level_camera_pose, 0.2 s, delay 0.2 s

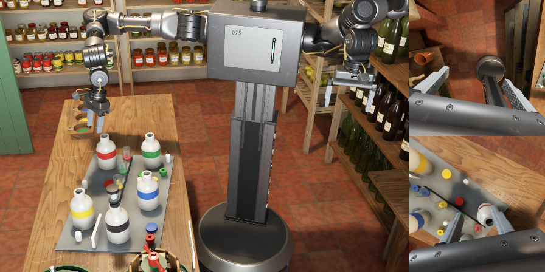R -425 947 1486, -18 97 -17, -71 -1 70, 56. L 446 684 1206, 0 100 0, -97 0 24, 110. Base. Camera 1187, 0 55 83, 100 -1 0
R394737621482597483429499570056 L612671551500600500403500524110 B500500500

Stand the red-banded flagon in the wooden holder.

R399745632472594482446500584056
